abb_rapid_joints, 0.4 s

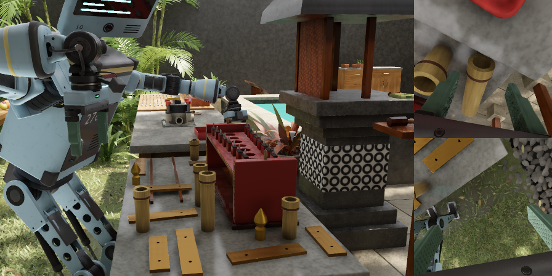R joints 53 108 -17 114 108 -92 18, 352 -507 303, 0 0 -100, 0 -100 0, 110. L joints 91 70 -70 59 101 -74 -68, 525 597 94, 19 -24 -95, 80 60 1, 60. Torso joints 402. Base. Camera 797 -1300 506, -22 95 -22, 98 22 -1
T_ROB_R: MoveAbsJ [52.6,107.6,-16.8,113.6,108.4,-92.4,17.5], vmax, fine, tool0;
T_ROB_R: g_MoveTo 110.0;
T_ROB_L: MoveAbsJ [91.0,69.8,-70.2,59.0,101.3,-74.0,-68.3], vmax, fine, tool0;
T_ROB_L: g_MoveTo 60.0;
Set_torso [402.1];
Set_base [0.0,0.0,0.0];

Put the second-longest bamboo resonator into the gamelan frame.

T_ROB_L: MoveAbsJ [89.0,68.2,-70.3,58.2,101.0,-72.0,-68.1], vmax, fine, tool0;
